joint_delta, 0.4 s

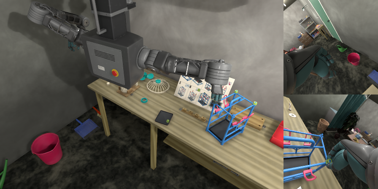R joints 40 101 -62 115 84 -104 172, 256 -567 293, -1 0 -100, -91 -42 1, 11, tips 15 34 124, 24 61 126, 7 61 125, -10 43 55. L joints 43 144 -54 140 108 -101 166, 113 523 453, -1 1 -100, 95 -30 -1, 26, tips 15 -26 124, 24 -68 126, 6 -67 125, -10 -40 66. Torso joints 516. Base. Camera -733 -682 1078, 64 44 -63, 55 -84 -3

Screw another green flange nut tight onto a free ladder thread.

R484538496571407552374510t500494500i499506500m499505500r500500500 L500500500500500500500501t500501500i500499500m500499500r500500500 B500500500
